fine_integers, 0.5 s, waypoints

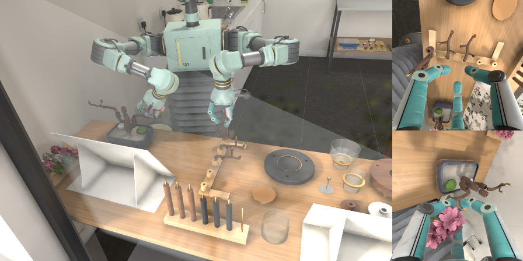R 387 -202 946, -37 -53 -76, -53 -55 64, 12, tips 0 -14 146, 12 7 146, -12 7 146. L 505 134 960, 0 0 -100, 92 38 0, 33, tips 0 24 146, 21 -12 147, -22 -12 147. Base. Camera 1454 130 1577, -82 -9 -57, -6 100 -8
38746,-20221,94578,22872,-8760,-2145,1202,0,-1355,14626,1247,708,14590,-1229,699,14624,50455,13446,95981,-17429,-26106,55,3330,0,2436,14635,2145,-1211,14682,-2173,-1229,14669,0,0,0

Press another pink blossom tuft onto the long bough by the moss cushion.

38746,-20221,95178,22874,-8757,-2148,0,0,-409,14662,578,366,14625,-569,303,14676,50426,13382,95943,-17423,-26096,42,3350,0,2433,14640,2102,-1275,14664,-2132,-1281,14605,-2,0,-5
